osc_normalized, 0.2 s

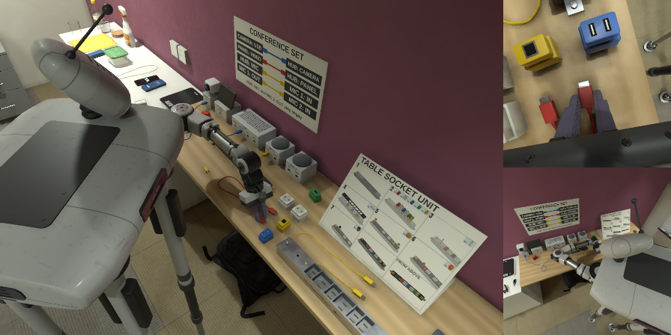R 338 -393 16, -25 -23 -94, -68 73 0, 19. Base. Camera -460 -492 1007, 72 12 -68, 16 -99 0

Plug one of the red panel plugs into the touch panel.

[0.005, 0.003, 0.020, 0.000, 0.000, 0.000, 1.00, 0.000, 0.000, 0.000]
